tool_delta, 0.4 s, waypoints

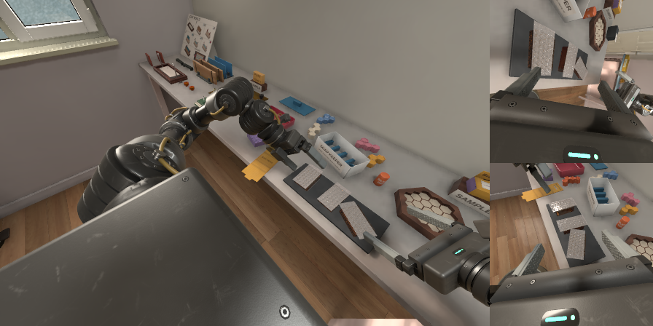R 323 377 153, -21 56 80, 89 -23 40, 110. L 185 400 346, 74 61 -28, 40 -74 -54, 110. Base. Camera 525, 0 75 66, 100 0 0

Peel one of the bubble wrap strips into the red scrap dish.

R500500500 L458523552528483473500 B500500500
